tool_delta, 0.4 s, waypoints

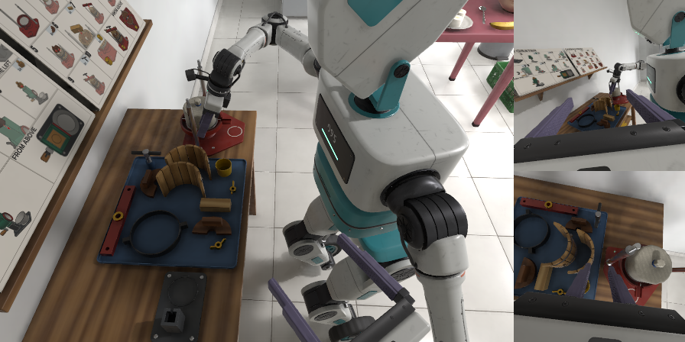R -194 746 789, -39 92 2, 4 -1 100, 42. L 73 502 217, -55 7 83, 84 3 55, 128. Base. Camera 918, -2 78 63, 100 2 0

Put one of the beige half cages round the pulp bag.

R527476538500508502500 L500500500500500500500 B500500500
